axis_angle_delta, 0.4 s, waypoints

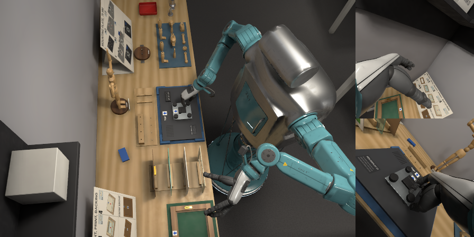R 288 -290 54, -2 0 -100, 100 -10 -2, 10, tips 2 29 124, 27 64 125, 7 44 70. L 510 309 609, 79 -37 -49, -37 -92 11, 96, tips 15 12 123, 21 -106 124, 4 -106 125. Base. Camera 705 472 1591, -19 -40 -90, -92 38 3

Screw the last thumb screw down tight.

right position: -0.1 0.3 0.0; rotation: 0.88 0.16 0.45 0.4; gripper: 0.0; thumb: 0.9 1.8 -0.2; index: -0.5 -1.8 -0.4; middle: 0.0 0.0 0.0
left position: 0.0 0.0 0.0; rotation: -0.21 0.92 0.33 0.2
base: 0.0 0.0 0.0
